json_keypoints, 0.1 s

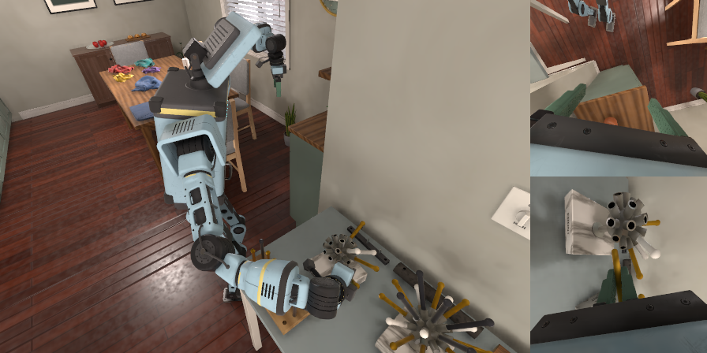R 446 -594 992, 54 55 -63, 42 47 77, 10. L 341 291 1216, 0 0 -100, 0 100 0, 110. Base. Camera 215 -1002 1742, 2 77 -64, 100 -7 -6
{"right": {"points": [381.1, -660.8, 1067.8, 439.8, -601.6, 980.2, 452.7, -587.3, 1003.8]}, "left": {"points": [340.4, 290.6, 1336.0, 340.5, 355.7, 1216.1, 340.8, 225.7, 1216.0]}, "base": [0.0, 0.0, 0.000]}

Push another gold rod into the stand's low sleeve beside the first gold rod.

{"right": {"points": [406.7, -668.3, 1055.7, 466.9, -599.6, 977.2, 475.9, -591.6, 993.7]}, "left": {"points": [340.2, 290.8, 1336.3, 340.3, 355.7, 1216.2, 340.6, 225.7, 1216.3]}, "base": [-0.1, 0.2, 0.000]}
